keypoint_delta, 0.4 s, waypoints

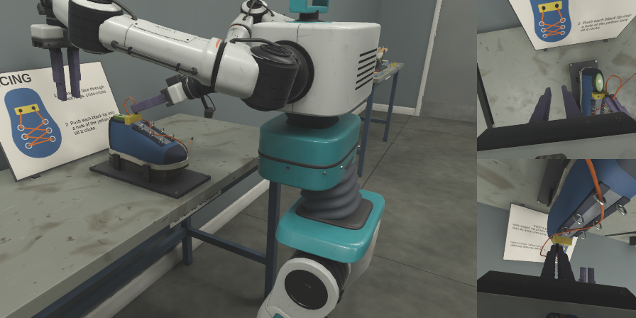R -289 252 1031, -91 37 19, -21 0 -98, 6. L -430 193 924, -8 100 5, 52 0 85, 28. Base. Camera 1301, 0 37 93, 100 -1 0

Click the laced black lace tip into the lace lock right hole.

R498503501501506493503506506 L499501500500499501500499501 B500500500
